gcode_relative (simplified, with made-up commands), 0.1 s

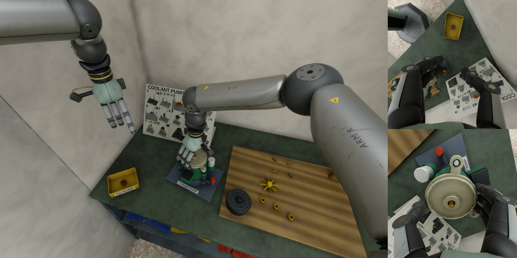R 572 -12 1011, 0 1 -100, -66 75 1, 96, tips 0 -59 145, 23 50 147, 0 55 147, -23 50 146. L 587 251 1225, 0 0 -100, 87 49 0, 35, tips 0 27 145, 23 -26 146, 0 -26 146, -23 -103 129. Base. Head -1 45. Camera 136 0 1617, 70 -1 -71, -2 -100 0

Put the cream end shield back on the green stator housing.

T1 G91 G1 X0.3 Y0.2 Z3.7 A0.0 B0.0 C0.0 S81.6
T2 G91 G1 X0.5 Y-0.1 Z-0.3
